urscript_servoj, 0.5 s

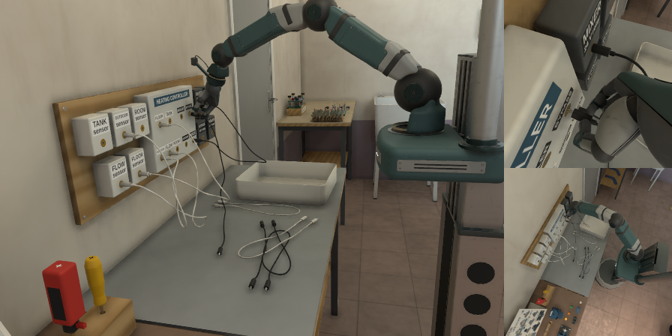R joints 15 45 67 44 93, 764 -155 347, 50 49 -72, -1 -82 -57, 2, tips 18 34 106, 18 57 108, 6 45 63. Torso joints 757. Base. Camera 173 1136 566, 28 -92 -28, -96 -28 -5
servoj([0.2618, 0.7884, 1.1684, 0.7655, 1.6262])
rq_move(250)
set_thumb([0.018, 0.034, 0.106])
set_index([0.018, 0.057, 0.108])
set_middle([0.006, 0.045, 0.063])
set_torso([0.757])
set_base([0.000, 0.000, 0.0000])

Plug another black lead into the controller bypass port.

servoj([0.2589, 0.7189, 1.3250, 0.5437, 1.7537])
rq_move(255)
set_thumb([0.019, 0.041, 0.103])
set_index([0.020, 0.051, 0.104])
set_base([0.000, 0.000, -0.0002])
